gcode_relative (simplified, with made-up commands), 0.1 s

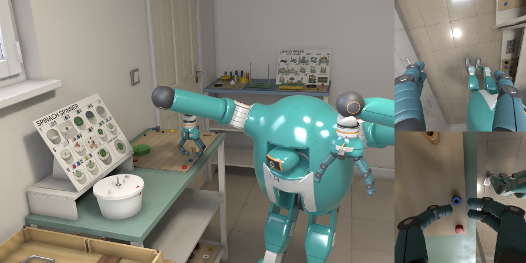R 21 -512 38, -2 0 -100, -19 98 0, 24, tips 0 -22 129, 12 20 131, -12 20 131. L 391 260 234, 0 0 -100, 0 -100 0, 126, tips 0 75 145, 12 -74 147, -12 -74 147. Base. Camera 1474 486 775, -79 -52 -33, -54 84 -5

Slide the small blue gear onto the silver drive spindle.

T1 G91 G1 X-0.2 Y-3.7 Z-8.0 A0.0 B0.0 C0.0 S23.9
